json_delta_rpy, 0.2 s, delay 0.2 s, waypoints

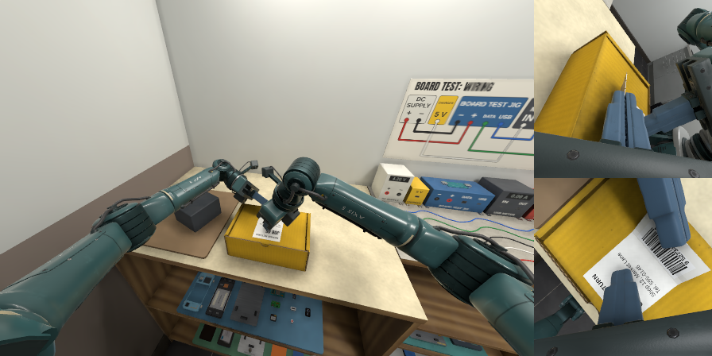R 470 94 103, 19 37 -91, 88 -48 -1, 0. L 537 101 113, -32 -88 -34, -73 0 68, 0. Base. Camera 117 19 470, 84 18 -51, 21 -98 0

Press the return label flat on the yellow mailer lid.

{"right": {"position": {"x": 0.0, "y": 0.0, "z": -7.0}, "rotation": {"roll": 0.1, "pitch": -0.2, "yaw": -0.1}}, "left": {"position": {"x": 0.1, "y": 0.0, "z": 0.3}, "rotation": {"roll": 0.1, "pitch": 0.0, "yaw": 0.3}}, "base": {"forward": -0.6, "left": -0.1, "turn_left": 0.0}}
